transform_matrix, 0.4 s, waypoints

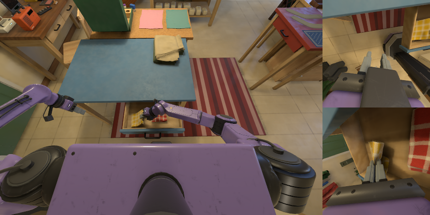R 367 139 738, -1 68 -74, 1 -73 -68, 6. L 352 488 882, 0 -17 -98, -30 -94 17, 29. Base. Head 0 66. Camera 109 0 1485, 41 0 -91, 0 -100 0
right matrix: 1.000 0.013 -0.009 0.367 0.016 -0.735 0.678 0.139 0.002 -0.678 -0.735 0.738; gripper: 0.006
left matrix: 0.954 -0.299 0.003 0.352 -0.294 -0.940 -0.174 0.488 0.055 0.165 -0.985 0.882; gripper: 0.029
base: 0.000 0.000 0.000
head: -0.001 1.153

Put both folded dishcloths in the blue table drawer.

right matrix: 1.000 0.015 -0.008 0.367 0.017 -0.705 0.709 0.119 0.005 -0.709 -0.705 0.722; gripper: 0.004
left matrix: 0.954 -0.299 0.002 0.352 -0.294 -0.940 -0.174 0.489 0.054 0.165 -0.985 0.882
